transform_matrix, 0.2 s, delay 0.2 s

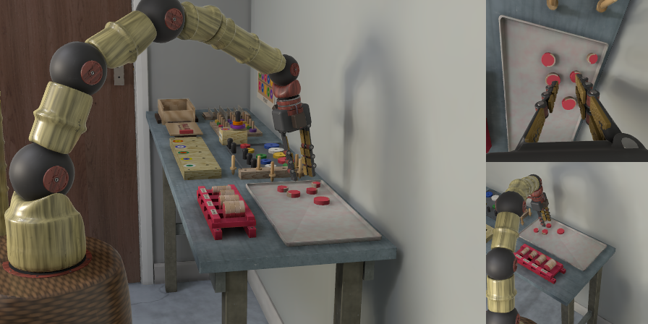R 752 128 70, 17 -10 -98, 98 -4 17, 36. Base. Camera -275 -1408 600, 47 84 -27, 88 -48 1
matrix: 0.057 0.984 0.166 0.752 0.994 -0.041 -0.100 0.128 -0.092 0.171 -0.981 0.070; gripper: 0.036
base: 0.000 0.000 0.000

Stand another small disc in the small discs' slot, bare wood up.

matrix: 0.738 0.674 0.025 0.781 0.675 -0.738 -0.021 0.122 0.004 0.032 -0.999 0.056
